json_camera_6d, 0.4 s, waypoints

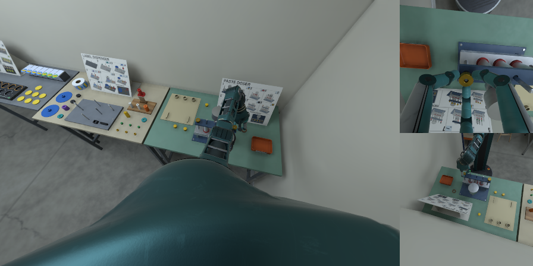R 217 -39 826, -1 49 87, -78 -55 30, 29, tips 0 -24 152, 19 11 152, -19 11 152. Base. Camera 902, 0 -49 -87
{"arm": {"position": [0.217, -0.039, 0.826], "rotation": [-0.630, 0.675, -0.384, -0.776, -0.554, 0.301], "gripper": 0.029, "thumb": [0.000, -0.024, 0.152], "index": [0.019, 0.011, 0.152], "middle": [-0.019, 0.011, 0.152]}, "base": [0.000, 0.000, 0.000]}

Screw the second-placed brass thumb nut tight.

{"arm": {"position": [0.217, -0.037, 0.826], "rotation": [-0.218, 0.850, -0.479, -0.976, -0.188, 0.110], "gripper": 0.031, "thumb": [0.000, -0.025, 0.152], "index": [0.018, 0.010, 0.151], "middle": [-0.021, 0.011, 0.152]}, "base": [0.000, 0.000, 0.000]}
